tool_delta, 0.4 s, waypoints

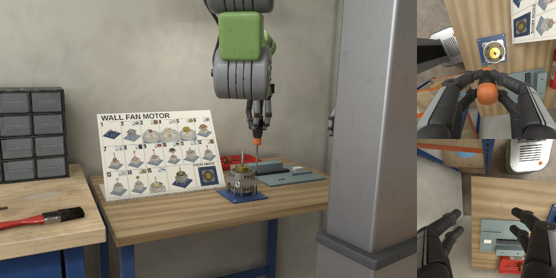R 492 217 1299, 0 100 0, -87 -1 -49, 90, tips 18 -53 146, 18 53 147, -18 53 147, -18 -53 147. L 161 181 1185, 0 100 0, -21 0 98, 7, tips 19 12 146, 18 -11 146, -18 -10 146, -18 12 146. Base. Camera 423, 0 19 98, 100 -1 0

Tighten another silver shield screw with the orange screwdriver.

R500500500500500500501t500500500i500500500m500501500r500500500 L499501499500500397493t498489495i504517492m504517492r504479491 B500500500
